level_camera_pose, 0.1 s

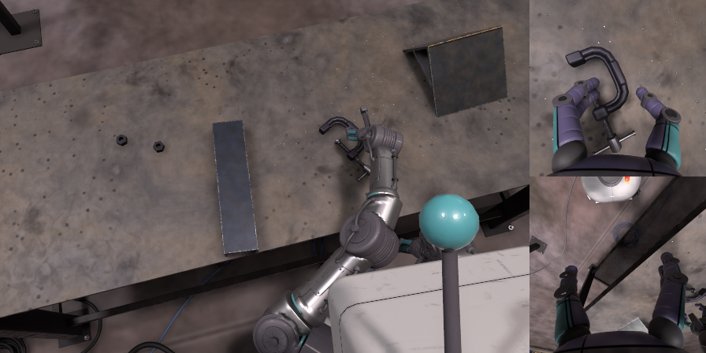R 287 884 165, 0 100 0, -86 0 51, 83, tips 0 -50 96, 8 49 97, -8 49 97. L 224 972 496, -8 81 59, 97 -7 22, 38, tips 0 26 96, 8 -24 97, -8 -24 97. Camera 1051, -1 93 36, 100 1 0
R572721291500600500414500551083t500500500i500500500m500500500 L556743374492581559597493522038t500500500i500500500m500500500

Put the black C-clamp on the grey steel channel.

L556744375492581558597493523038
